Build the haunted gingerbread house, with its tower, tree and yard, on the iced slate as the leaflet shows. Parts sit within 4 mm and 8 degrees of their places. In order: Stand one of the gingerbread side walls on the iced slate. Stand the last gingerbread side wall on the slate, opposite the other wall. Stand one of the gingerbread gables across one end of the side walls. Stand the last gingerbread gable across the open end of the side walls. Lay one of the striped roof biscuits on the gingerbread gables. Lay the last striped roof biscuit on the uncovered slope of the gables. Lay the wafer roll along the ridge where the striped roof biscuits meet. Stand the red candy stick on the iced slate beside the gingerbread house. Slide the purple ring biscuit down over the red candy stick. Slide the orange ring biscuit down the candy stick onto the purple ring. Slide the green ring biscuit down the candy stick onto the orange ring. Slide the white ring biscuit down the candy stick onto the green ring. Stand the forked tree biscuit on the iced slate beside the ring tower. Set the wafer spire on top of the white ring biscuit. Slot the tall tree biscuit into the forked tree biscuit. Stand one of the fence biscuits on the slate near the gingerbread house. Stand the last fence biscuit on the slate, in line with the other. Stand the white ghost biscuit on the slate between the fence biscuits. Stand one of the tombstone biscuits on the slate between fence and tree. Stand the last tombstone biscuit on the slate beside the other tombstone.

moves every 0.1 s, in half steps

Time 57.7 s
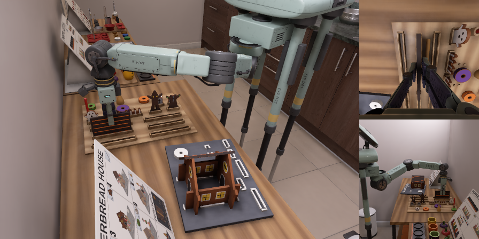C536 R444632432500600500467500595011e534574422

hold
hold
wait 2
R500484500
R501464498
R505436496
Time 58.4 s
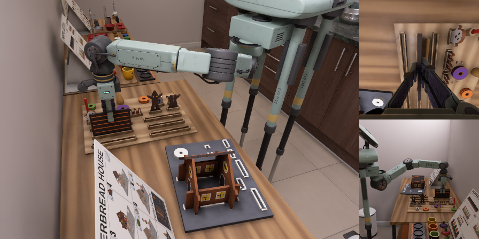C536 R445627432500600501467499595007e534572422

R514418490
R529412476497500498500
R546424461494500498500e534474497
R564446447488502496500e549488485
R575464437482504495500e559484485
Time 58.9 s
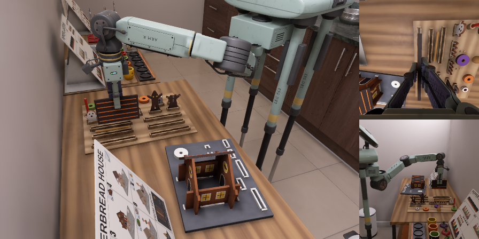C536 R456608422501600494468506595007e542565422

R579472435480504494500e564478488
R580476434481504492500e569476492
R579480435485504494500
R580480434485504494500e568496489
R578478437485504494500e562510487
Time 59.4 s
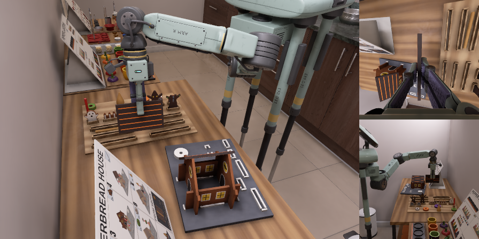C536 R478601404505597477473523593007e561560419

R579480435485502494500e563504493
R579478435483502496500e568492501
R580478434482502495500e569488506
R578478437485504494500
R579478435485504494500
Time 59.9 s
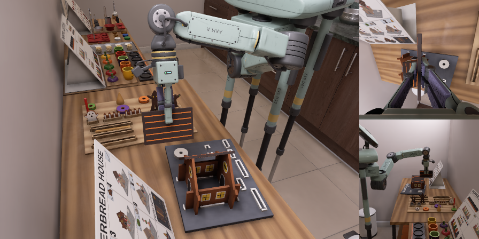C536 R499595387508592463477538590007e580559419

R576478436485502494500
R580478434482502495500
R576484436480504494500e561504513
R575492437477504494500e560528500
R559508450483504496500e549536495
